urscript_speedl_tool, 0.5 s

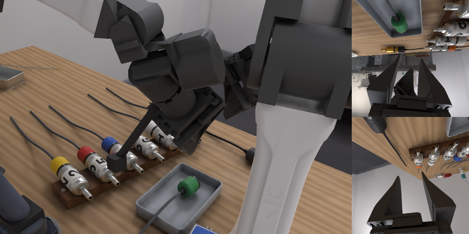R 151 341 608, -46 74 50, -73 1 -69, 47. L 41 352 504, 49 73 48, -57 -15 81, 43. Camera 1267, 4 51 86, 100 -8 0

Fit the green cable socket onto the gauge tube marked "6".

speedl(in_tool([0.000, 0.000, 0.000, 0.00, 0.00, 0.00]), a=5) # right
rq_move(96) # right
speedl(in_tool([0.054, -0.069, -0.009, -0.36, 0.17, -0.39]), a=5) # left
rq_move(109) # left
